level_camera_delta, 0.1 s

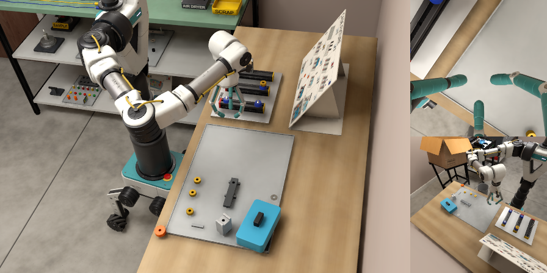R -29 1237 1288, 0 100 0, -15 0 -99, 38, tips 0 -26 199, 22 13 200, -22 13 199. Base. Camera 1375, -7 72 69, 100 9 0

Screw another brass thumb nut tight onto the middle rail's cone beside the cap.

R466500446500487500500t500500500i500500500m500500500 B500500500
